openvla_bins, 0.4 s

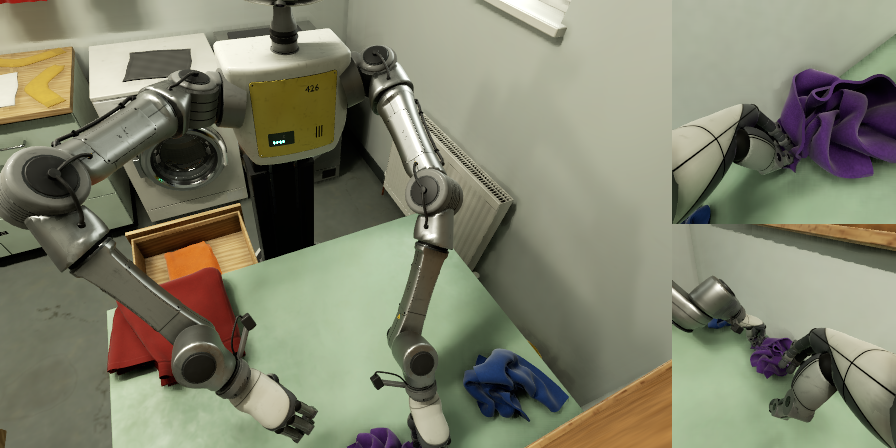R -78 345 711, 25 47 85, 75 46 -48, 49, tips 13 18 134, 25 84 135, 6 84 135, -12 84 131. L 183 489 818, -2 71 70, -37 -66 66, 0, tips 19 -50 134, 26 -65 136, 6 -66 132, -11 -61 131. Base. Camera 1748, 5 -66 -75

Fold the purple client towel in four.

128 128 128 128 128 128 122 128 128 128 128 128 128 128 128 128 128 128 128 128 115 122 126 129 128 0 128 128 128 128 128 128 128 128 128 128 128 128 128 128 128
